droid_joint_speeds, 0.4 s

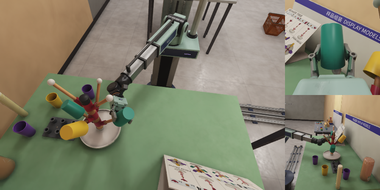R joints 27 84 120 120 116 -56 38, 866 -225 256, 86 40 31, 21 -84 50, 61. Torso joints 668. Base. Camera 1118 -115 815, -57 -6 -82, -13 99 2

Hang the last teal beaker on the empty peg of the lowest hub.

[0.10, -0.14, 0.018, 0.018, 0.00, -0.14, -0.10, 0.39, 0.000, 0.000, 0.000, 0.000]
